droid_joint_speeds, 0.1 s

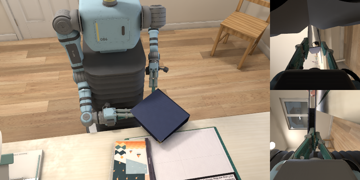R joints 6 -7 70 83 -88 -13, 323 67 39, -2 100 -1, 0 -1 -100, 2. L joints -66 10 115 -6 34 -87, 175 201 60, 97 -21 -12, -9 13 -99, 40. Torso joints 289. Camera 948 -37 928, -66 12 -75, 15 99 2

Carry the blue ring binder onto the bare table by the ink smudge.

[-0.19, 0.27, 0.47, 0.33, 0.02, 0.18, 1.00, -0.01, -0.02, 0.01, -0.03, 0.00, 0.00, 0.67, 0.000]
